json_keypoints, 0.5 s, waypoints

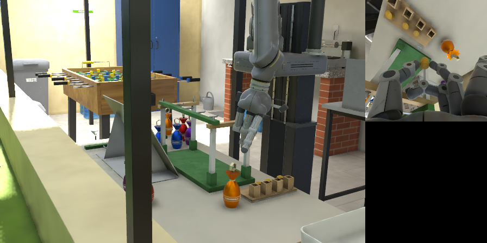R 361 314 191, 13 -12 -98, 79 61 3, 22, tips 0 -27 177, 30 124 157, 0 18 180, -30 -25 119. Base. Camera 1113 1334 551, -44 -87 -23, -89 45 1
{"arm": {"points": [344.6, 328.5, 309.5, 344.1, 301.1, 190.8, 377.0, 326.6, 192.1], "thumb": [0.0, -27.2, 177.0], "index": [30.3, 124.1, 157.5], "middle": [0.0, 17.7, 180.5], "ring": [-30.3, -25.0, 119.4]}, "base": [0.0, 0.0, 0.000]}

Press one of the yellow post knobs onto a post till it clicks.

{"arm": {"points": [371.7, 301.1, 415.5, 369.4, 273.7, 296.8, 403.9, 297.9, 298.0], "thumb": [0.0, -24.9, 176.0], "index": [30.3, 125.9, 156.3], "middle": [0.0, 19.2, 179.3], "ring": [-30.3, 43.0, 177.6]}}
